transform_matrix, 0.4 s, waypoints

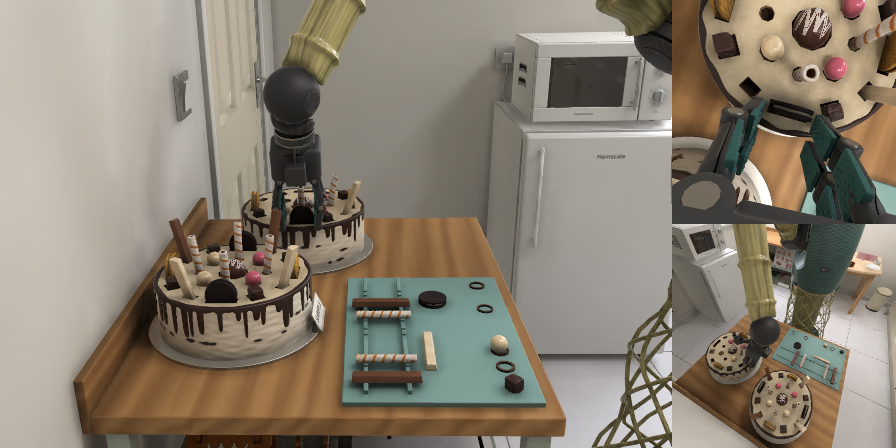R 754 -294 110, -9 -30 -95, -96 27 0, 49. Base. Camera 1002 799 512, -26 -90 -35, -96 28 -2
matrix: -0.254 -0.963 -0.089 0.754 -0.914 0.270 -0.302 -0.294 0.315 0.005 -0.949 0.110; gripper: 0.049
base: 0.000 0.000 0.000

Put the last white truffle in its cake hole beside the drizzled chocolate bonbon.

matrix: -0.126 -0.990 -0.070 0.727 -0.957 0.140 -0.253 -0.247 0.260 0.035 -0.965 0.160; gripper: 0.035
